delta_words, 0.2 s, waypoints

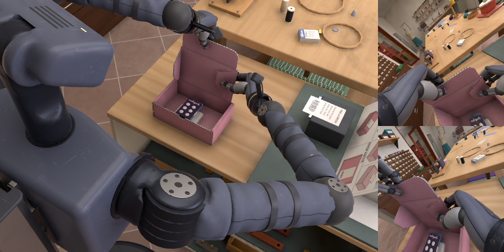R 130 858 848, -79 41 46, 51 3 86, 1, tips 16 42 122, 19 59 125, 5 58 124, -13 58 121, -28 58 108. L 71 750 898, 10 98 16, -52 18 -83, 1, tips 15 -40 125, 21 -55 126, 4 -55 126, -12 -58 121, -28 -58 109. Base. Camera 1800, 2 78 62, 100 -3 0

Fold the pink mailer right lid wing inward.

R right 0 tipaway 0 close 1t505534479i501477490m499492496r501496498 L down 2 near 2 tipaway 1 tipright 1t501487495i499505497m500502498r500501500l501500500 B500500500
